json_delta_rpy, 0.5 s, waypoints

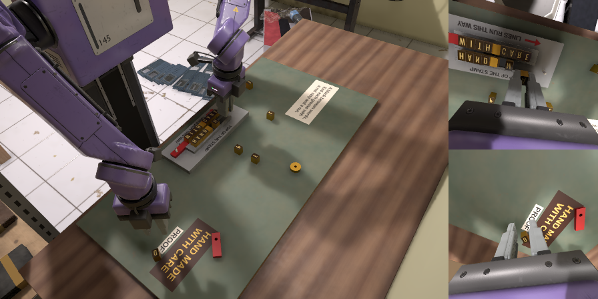R 513 -294 67, -1 1 -100, 76 65 0, 24. L 412 53 78, -13 -1 -99, -8 100 0, 13. Camera 871 -423 687, -46 46 -76, 76 64 -8

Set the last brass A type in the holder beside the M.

{"right": {"position": {"x": 23.5, "y": -34.3, "z": -13.1}, "rotation": {"roll": -0.5, "pitch": -0.4, "yaw": 7.2}}, "left": {"position": {"x": -10.0, "y": -5.2, "z": -3.1}, "rotation": {"roll": -0.3, "pitch": 0.8, "yaw": -2.7}, "grip": 0.06}}
